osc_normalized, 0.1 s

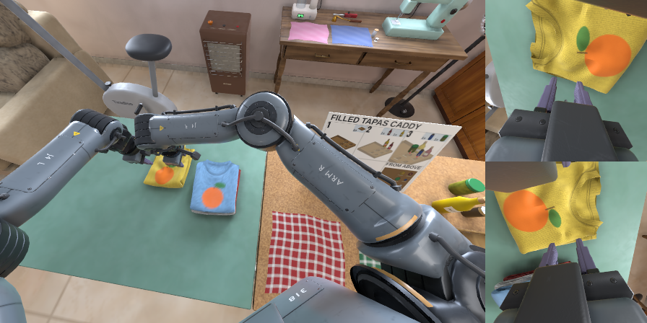R 599 63 879, 19 3 -98, 83 -53 15, 39. L 670 177 879, 18 -5 -98, -83 52 -18, 37. Camera 214 -28 1488, 38 -20 -90, -46 -89 0

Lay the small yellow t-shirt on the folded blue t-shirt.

[-0.050, 0.048, 0.000, -0.022, 0.008, -0.009, 0.17, -0.062, 0.037, 0.004, -0.008, 0.010, -0.002, 0.11]
